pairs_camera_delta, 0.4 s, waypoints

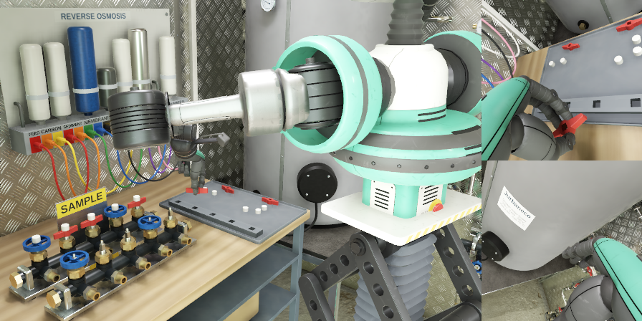R 448 -302 1241, -1 95 31, -13 -31 94, 96, tips 15 -12 123, 21 106 124, 4 106 125, -13 107 122, -28 104 102. L -122 76 1236, -2 94 33, -10 33 -94, 11, tips 15 -34 124, 24 -61 125, 6 -60 125, -10 -41 56, -22 -41 51. Base. Camera 597, 1 -95 -32

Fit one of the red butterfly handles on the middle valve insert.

R: position x=+0 y=+0 z=+0 rotation rx=+0.1 ry=+0.0 rz=+0.0 | L: position x=-57 y=-2 z=-100 rotation rx=-0.2 ry=-24.0 rz=-8.4 grip=-11 thumb thumb_x=+1 thumb_y=-11 thumb_z=-3 index index_x=-1 index_y=+6 index_z=-2 middle middle_x=+0 middle_y=+5 middle_z=-2 ring ring_x=+0 ring_y=-2 ring_z=-1 little little_x=+0 little_y=+0 little_z=+0 | base forward=+0 left=+0 turn_left=+0.0
